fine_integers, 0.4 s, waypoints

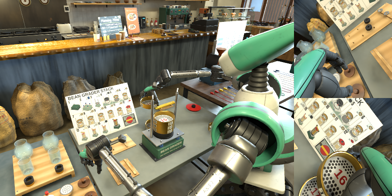R 613 -198 195, -3 0 -100, 100 -1 -3, 96, tips 15 -16 120, 21 114 119, 3 114 120, -12 112 119, -28 110 98. L 548 352 154, 0 1 -100, -91 41 0, 37, tips 15 -21 125, 24 -73 126, 6 -73 125, -10 -40 66, -21 -39 59. Base. Camera 64 758 790, 45 -77 -45, -86 -52 1
61265,-19800,19462,-22113,-21969,353,9600,1474,-1611,11983,2124,11409,11867,312,11434,11975,-1249,11229,11895,-2849,10982,9847,54848,35163,15414,-17004,26393,101,3669,1502,-2099,12478,2392,-7254,12552,599,-7282,12526,-995,-4018,6601,-2096,-3941,5934,0,0,0

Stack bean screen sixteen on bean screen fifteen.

60415,-18674,20971,-22093,-21970,492,9600,1473,-9,12384,2023,9911,12366,362,10958,12044,-1254,11275,11848,-2850,10980,9849,54891,35184,15459,-17039,26439,-69,3647,1514,-2100,12483,2390,-7260,12550,596,-7252,12599,-1000,-4026,6608,-2139,-3936,5870,3,-63,-5
